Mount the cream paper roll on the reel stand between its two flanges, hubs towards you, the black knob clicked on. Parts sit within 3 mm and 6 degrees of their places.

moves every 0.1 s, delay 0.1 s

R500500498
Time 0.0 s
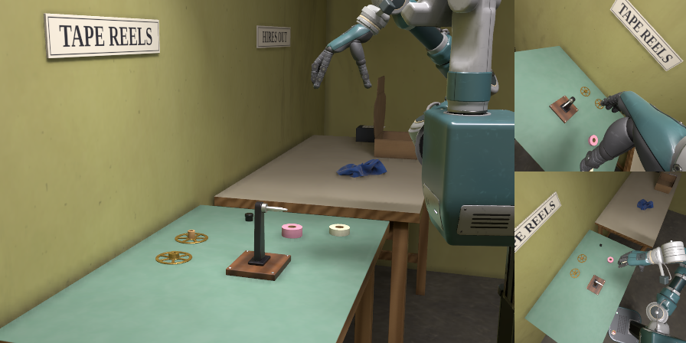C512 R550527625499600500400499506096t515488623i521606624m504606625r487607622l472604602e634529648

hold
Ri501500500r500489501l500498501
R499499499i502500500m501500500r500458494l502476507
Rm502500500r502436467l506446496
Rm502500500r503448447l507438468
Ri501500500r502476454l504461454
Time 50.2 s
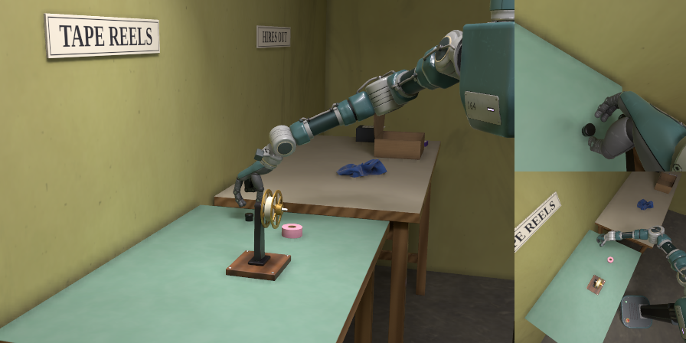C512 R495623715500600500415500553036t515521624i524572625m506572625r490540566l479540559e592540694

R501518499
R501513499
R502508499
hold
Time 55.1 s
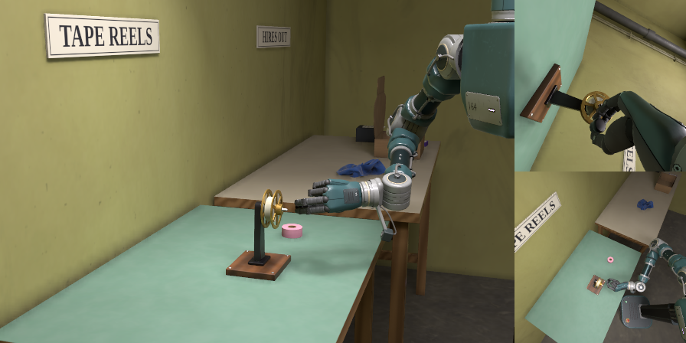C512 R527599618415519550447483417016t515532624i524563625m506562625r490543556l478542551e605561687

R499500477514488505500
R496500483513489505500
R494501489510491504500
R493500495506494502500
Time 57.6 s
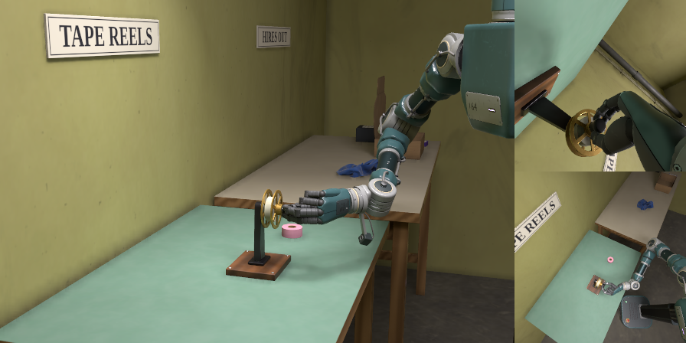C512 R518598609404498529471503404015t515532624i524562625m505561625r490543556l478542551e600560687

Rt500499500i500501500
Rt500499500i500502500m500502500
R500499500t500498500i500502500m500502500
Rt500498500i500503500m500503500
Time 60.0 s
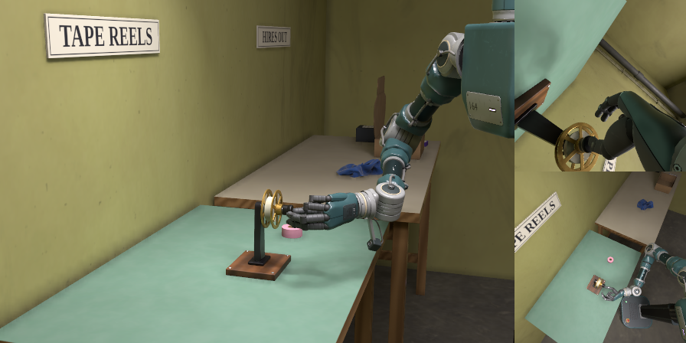C512 R521599600405500532468503405036t515521624i523573625m506572625r490541566l479539559e599567681

R486500504t500499501
R484500505
R484500505
hold
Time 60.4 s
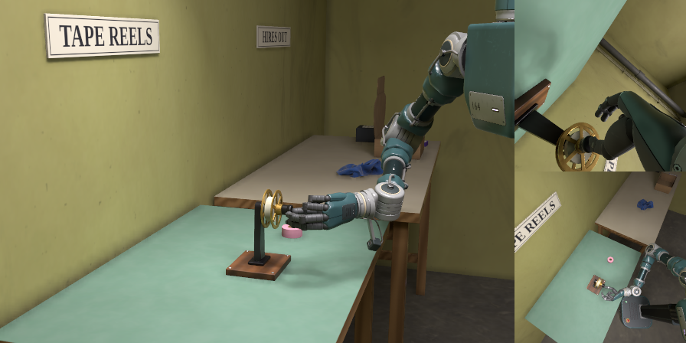C512 R521599600405501533468503405036t514522624i523573625m506572625r490541566l479539559e599567680

R484499505
hold
Rt502498502
R486498505
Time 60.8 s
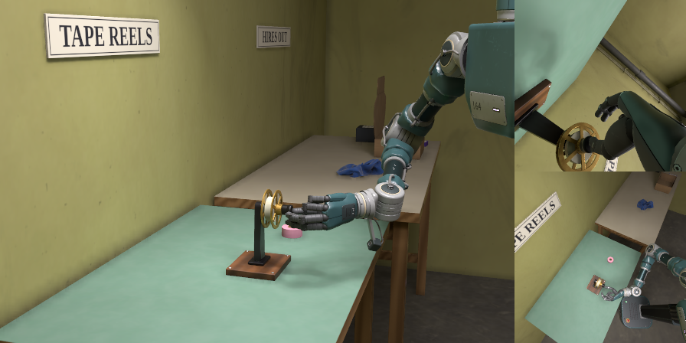C512 R521599600406501533467503406036t514521624i523573625m506572625r490541566l479539559e599568680

R490498504
R499499501
R512499497t502498501
R526499492t502497501
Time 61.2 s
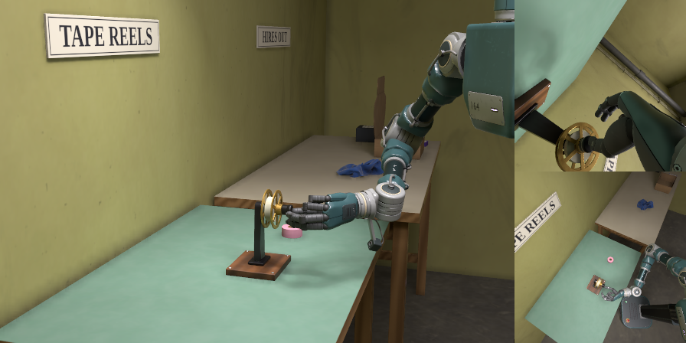C512 R521599600406500533467503406036t515521625i523573625m506572625r490541566l479539559e599568680

R539499487t500499499
R543499484t499501499
R540499486e513507496
R530499489
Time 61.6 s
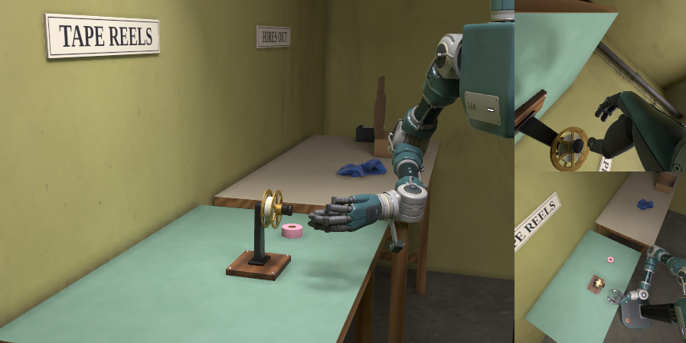C512 R535599596405500532468503405038t516520625i523573625m506572625r490541566l479539559e605570680

R519499493
R511500496
hold
hold
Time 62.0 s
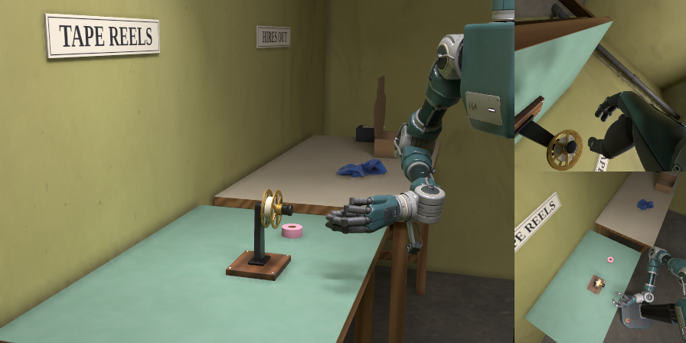C512 R543599593405500532468503405037t515521625i523573625m506572625r490541566l479539559e608572678

hold
hold
hold
R500501498
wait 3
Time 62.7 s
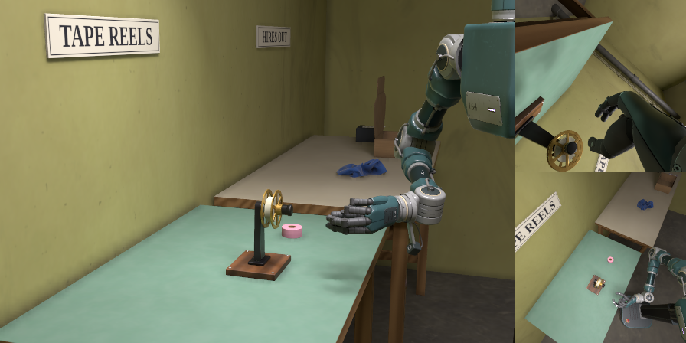C512 R543599593405500532468503405037t515521625i523573625m506572625r490541566l479539559e608572678

hold
hold
hold
hold
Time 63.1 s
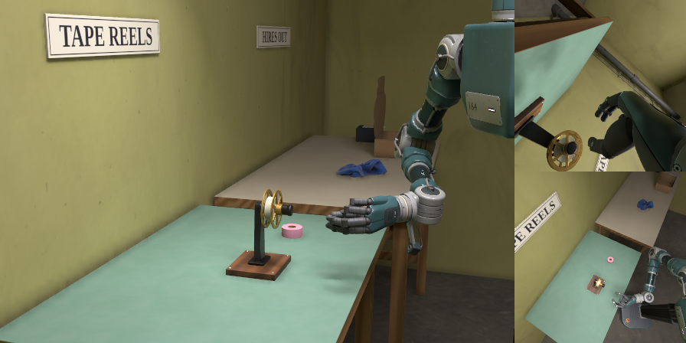C512 R543599593405500532468503405037t515521625i523573625m506572625r490541566l479539559e608572678

hold
hold
hold
hold
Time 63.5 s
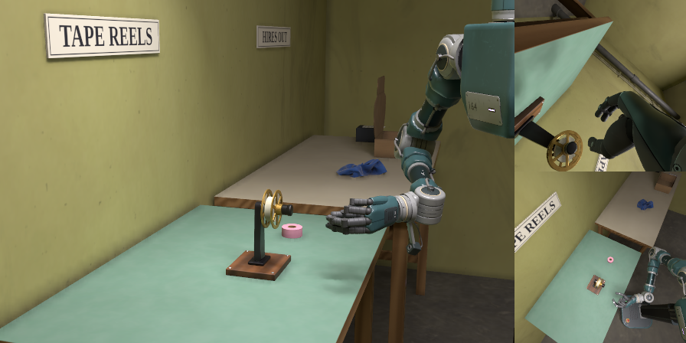C512 R543599593405500532468503405037t515521625i523573625m506572625r490541566l479539559e608572678

done
